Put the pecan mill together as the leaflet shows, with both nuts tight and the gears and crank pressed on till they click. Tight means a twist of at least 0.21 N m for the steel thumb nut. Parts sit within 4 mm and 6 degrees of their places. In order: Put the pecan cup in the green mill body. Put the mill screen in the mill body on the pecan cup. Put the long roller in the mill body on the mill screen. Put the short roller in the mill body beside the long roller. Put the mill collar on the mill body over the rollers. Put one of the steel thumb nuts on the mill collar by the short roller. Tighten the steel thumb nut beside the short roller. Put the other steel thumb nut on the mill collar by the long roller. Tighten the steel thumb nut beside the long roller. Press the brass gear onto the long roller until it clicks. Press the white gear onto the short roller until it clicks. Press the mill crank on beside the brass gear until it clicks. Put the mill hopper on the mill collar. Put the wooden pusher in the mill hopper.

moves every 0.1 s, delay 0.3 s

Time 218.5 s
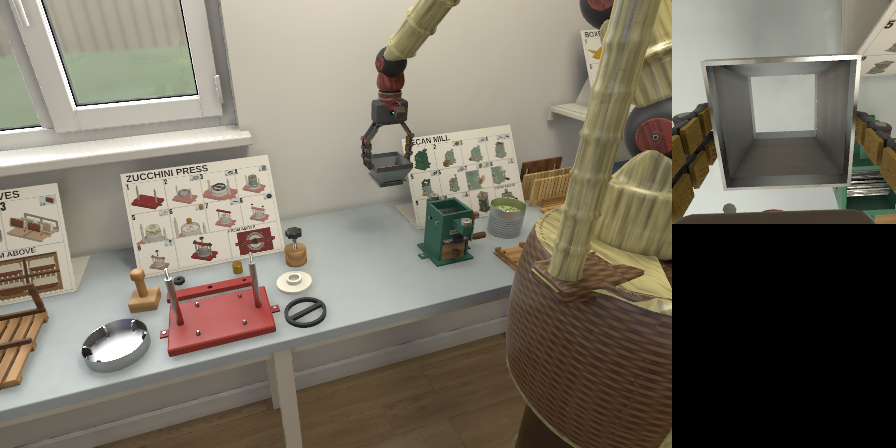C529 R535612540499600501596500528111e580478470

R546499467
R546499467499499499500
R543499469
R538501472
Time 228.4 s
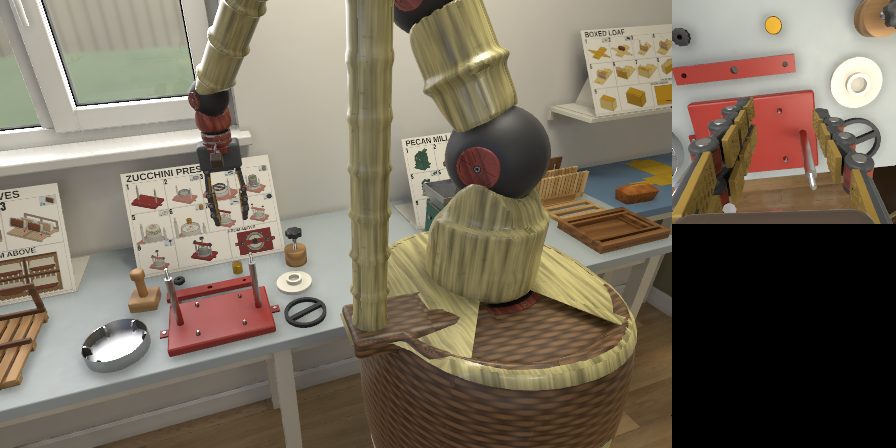C529 R428618475501600501597499523051e488475427

R448512490500502501500
R447511491
R448512490500501501500
R448511491500501502500
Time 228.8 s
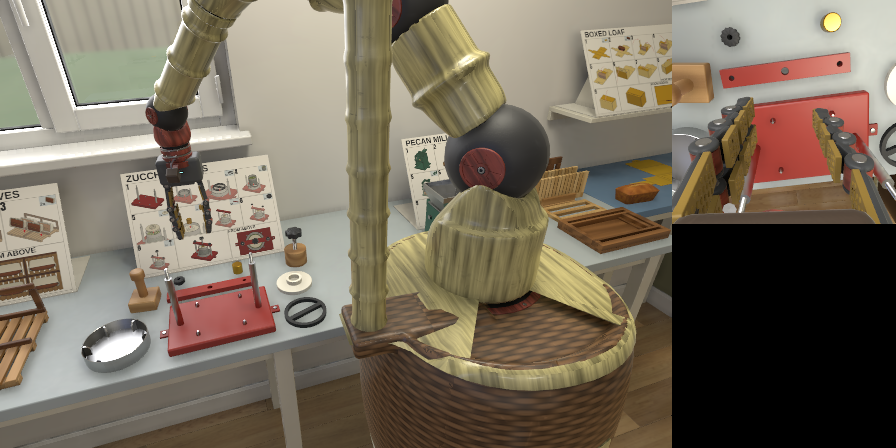C529 R405624470501600500598499521051e474486426

R451511491500502502500
R457510492
R470513494
R483515496
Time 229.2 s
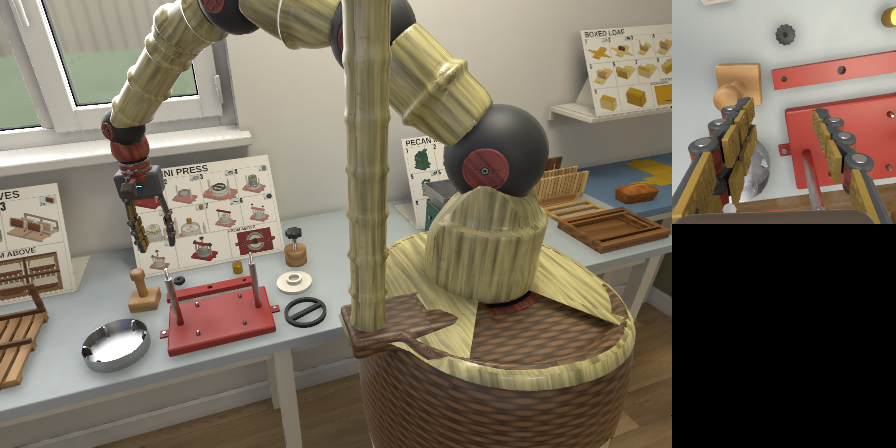C529 R383629466501600500598499519051e462501424

R495510498
R500502499
R502497500
hold
